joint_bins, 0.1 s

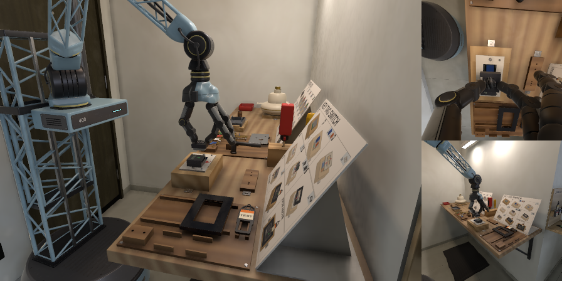R joints 32 34 34 103 -25 49 6, 709 -78 132, 1 -1 -100, 99 13 1, 23, tips 0 -25 176, 30 95 176, 0 22 178, -30 105 172. Torso joints 509. Base. Camera 1051 -843 384, -36 88 -30, 93 37 -1

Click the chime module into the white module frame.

126 130 126 129 127 125 130 14 128 128 128 128 128 128 128 128 128 128 128 128 128 128 128 128
